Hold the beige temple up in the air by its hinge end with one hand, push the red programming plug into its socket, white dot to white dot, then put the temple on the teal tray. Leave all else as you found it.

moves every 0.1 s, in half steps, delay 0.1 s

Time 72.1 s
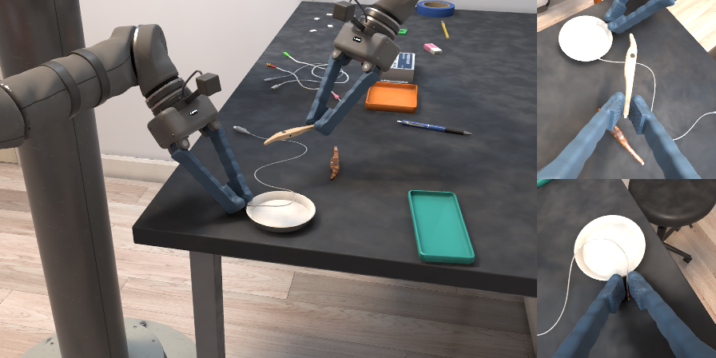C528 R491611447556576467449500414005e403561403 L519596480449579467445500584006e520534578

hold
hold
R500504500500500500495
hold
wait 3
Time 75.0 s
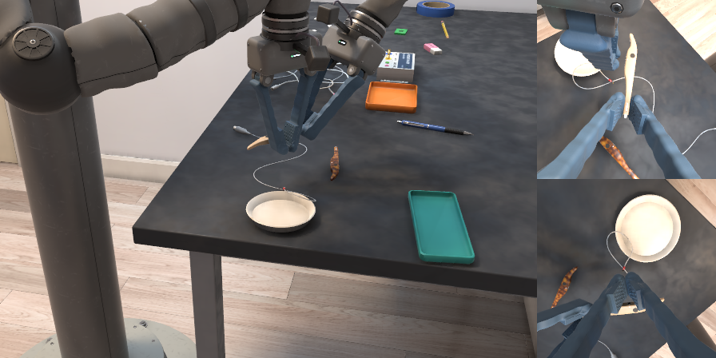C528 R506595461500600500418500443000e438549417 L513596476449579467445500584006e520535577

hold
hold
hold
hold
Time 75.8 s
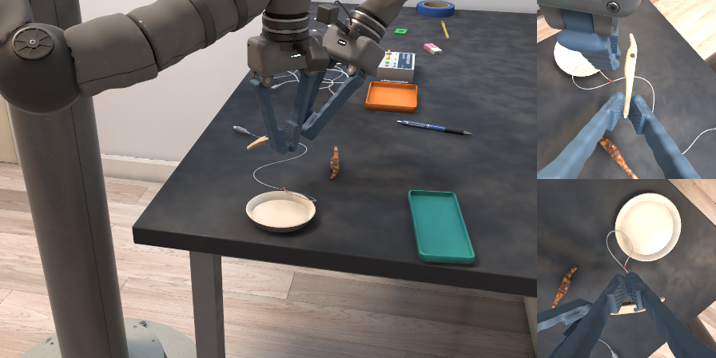C528 R506595461500600500417500444000e438549416 L513596476449579467445500584006e520535577

R500502500 L531500525
R501506498 L553500541
R501512498498502499500 L568500549
R501522496493506496500 L581500553
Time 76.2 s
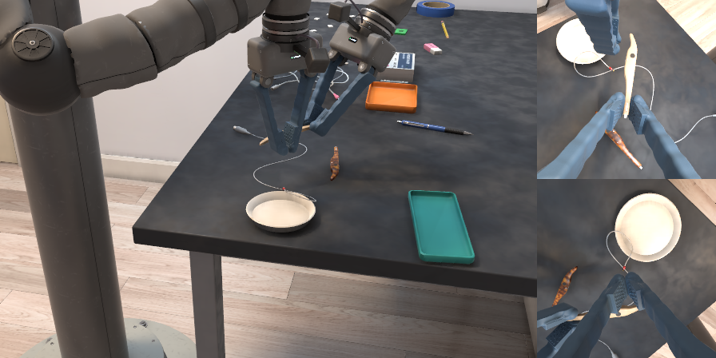C528 R506596461500600500417500444000e438549417 L519596481449579467445500584006e520534579

R503528495484510490500 L586500550
R504532493477514486500 L589500546
R503534495472518482500 L584500541
R503534497469520484500 L568500531
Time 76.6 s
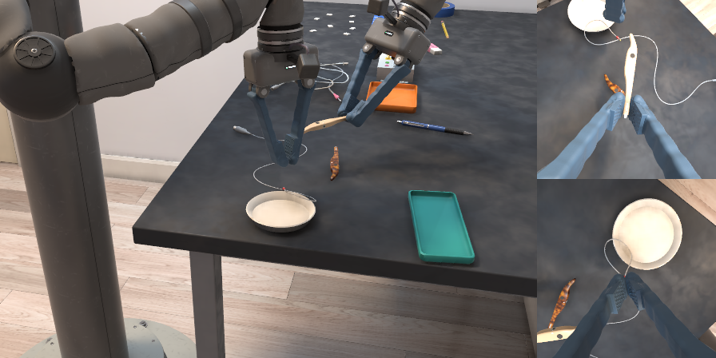C528 R506601460506599490414500450000e436552418 L534596490449579466445500584006e521532580

R502534501467520483500e506520531 L548500521
R503530503467520485500 L527500509
R502526507469518485500
R502520507471516486500 L504500501
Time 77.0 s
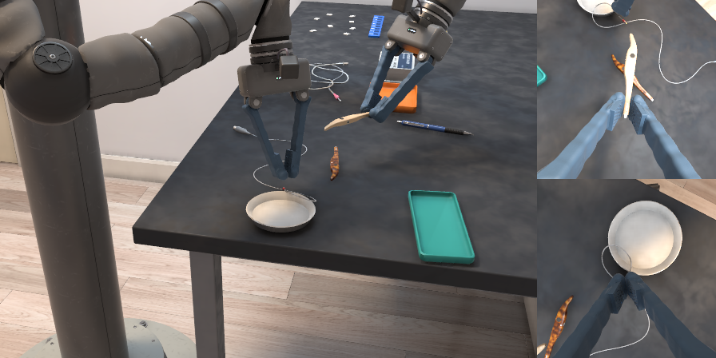C528 R507607460513594469408499461000e438555423 L543596493449579467445500584006e522530577

R501514504476512489500e506522541
R501508502485508494500e500524533
hold
R500500500
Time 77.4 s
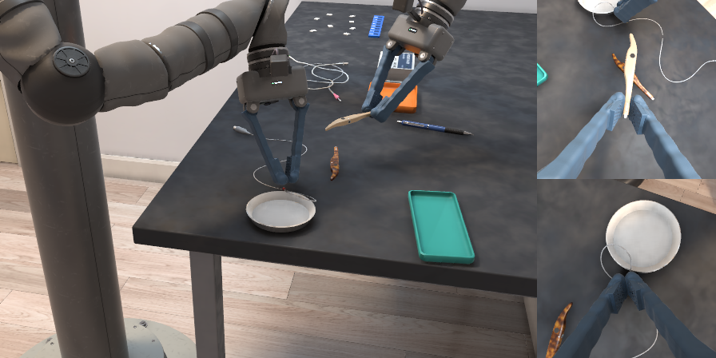C528 R507609461515588456405500468000e439558429 L543596493449579467445500584006e522530577

hold
hold
R501506496
R500512492
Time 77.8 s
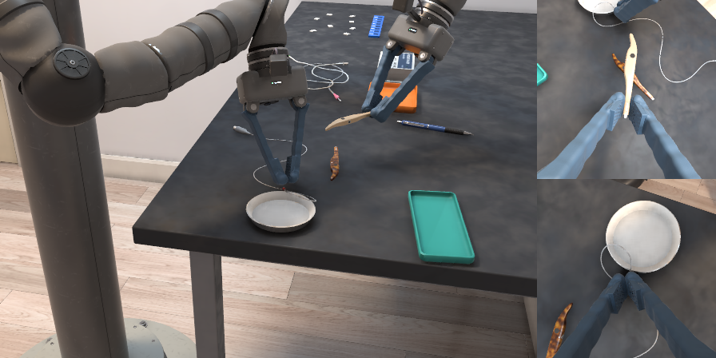C528 R507609461515588455405500468000e439559430 L543596493449579467445500584006e522530577

R500514494
R499514498
R500510500
R500508500
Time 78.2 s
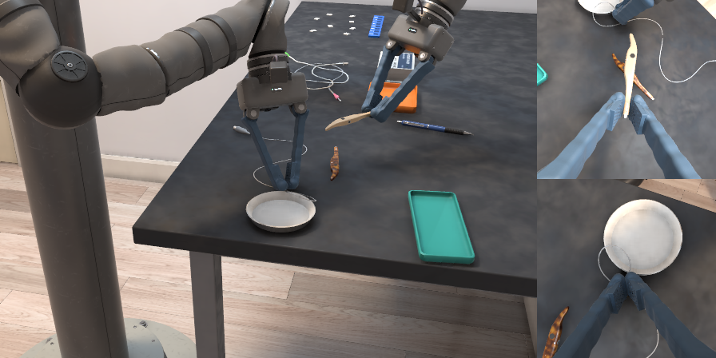C528 R507612460515588455405500468000e438559430 L543596493449579467445500584006e522530577

R499504502
R498502506
R497502510
R496502514
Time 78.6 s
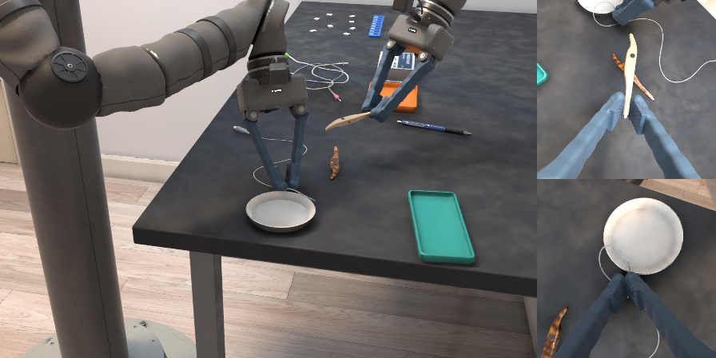C528 R507612460515588455405500468000e438560430 L543596493449579467445500584006e522530577

R496502514
R496502514
hold
hold
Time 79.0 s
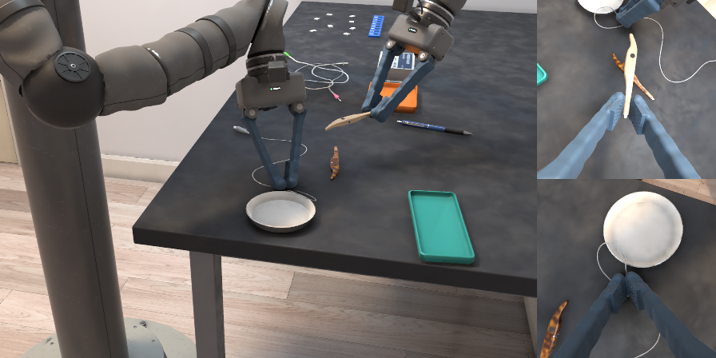C528 R507612462515588455405500468000e439560431 L543596493449579467445500584006e522530577

hold
hold
R500496500
R500492500502500501510e497504503
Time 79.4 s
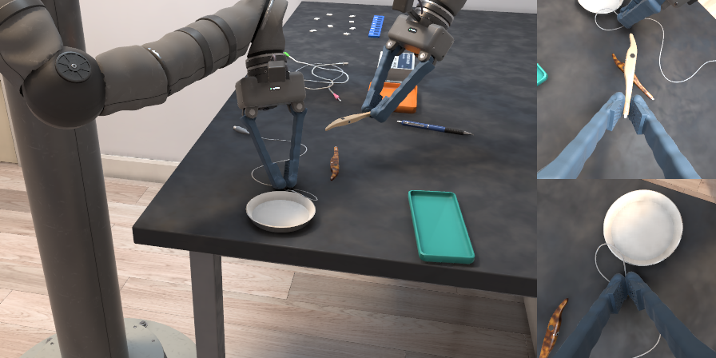C528 R507612462515588455405500468000e439560432 L543596493449579467445500584006e522530577

R500488500506502502500
R500490500514504504508
R502494494519506507500
R503500490521506508500
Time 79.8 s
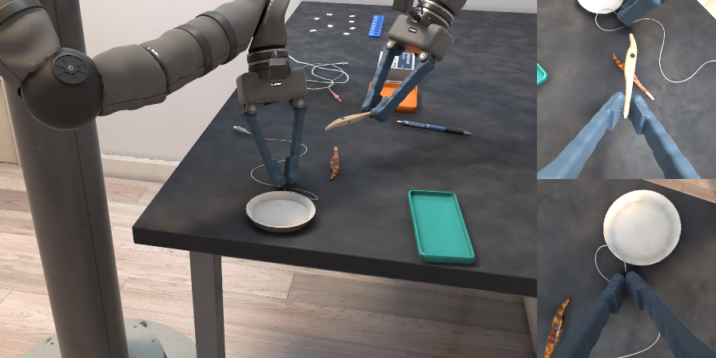C528 R506610463513591460405500469006e438560431 L543596493449579467445500584006e522530577

R503502490521506508500
R502502492517504505500
R501502496512504503500
hold
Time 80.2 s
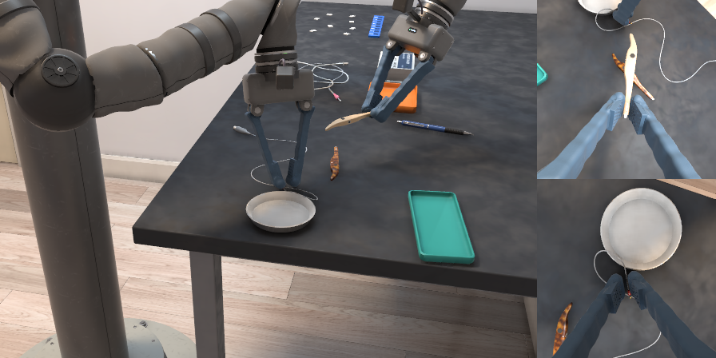C528 R507611461508595471404500472006e437560429 L543596493449579467445500584006e522530577

hold
hold
R500502500506500502500
R500504500514500504500
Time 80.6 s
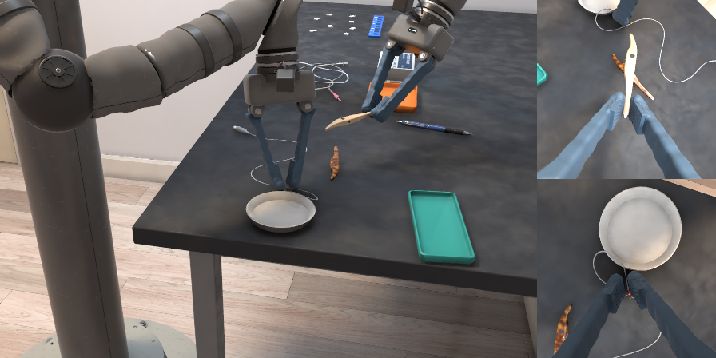C528 R507611461508596472404500473006e437560428 L543596493449579467445500584006e522530577

R501506498521500506500
R500506500525500507500
R500506500525500507500
R500506500525500507500
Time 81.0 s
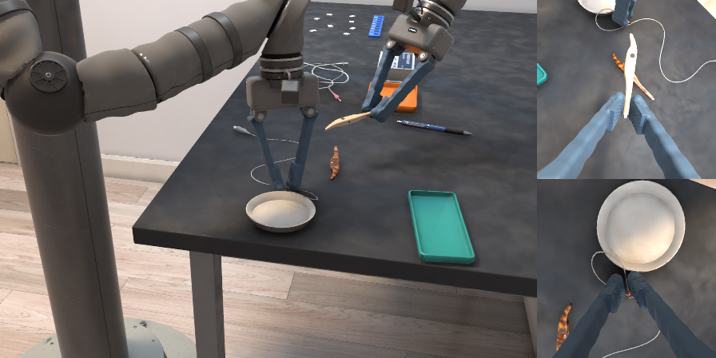C528 R507612461504599485404500473006e435560426 L543596493449579467445500584006e522530577

R500506500523500506500
R500504500519500505500
R500504500
R501506498
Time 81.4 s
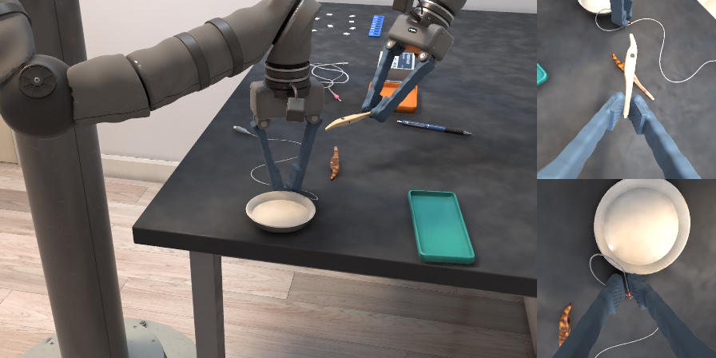C528 R507613461500600498404500473006e433560425 L543596493449579467445500584006e522530577

R501506498
hold
hold
R498504499500500500500
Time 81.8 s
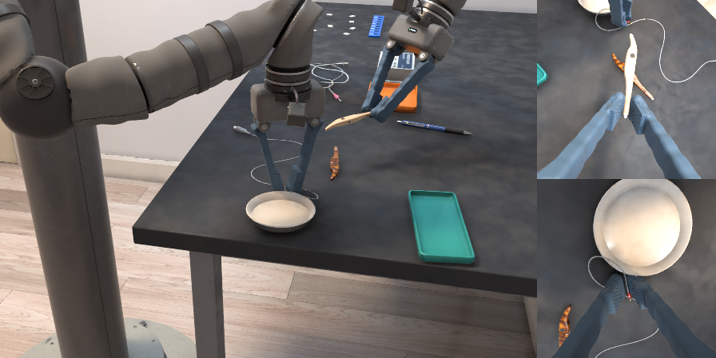C528 R507613461500600499404500473006e433561425 L543596493449579467445500584006e522530577

hold
hold
hold
R500504500500500500494
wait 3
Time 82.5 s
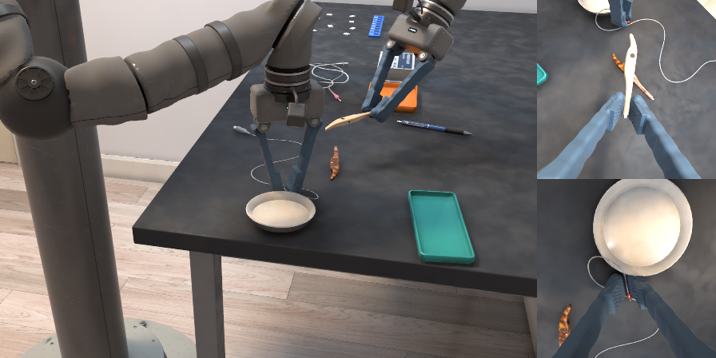C528 R507613461501600499404500473006e433561425 L543596493449579467445500584006e522530577

hold
R498504499
R498502499
R498496499
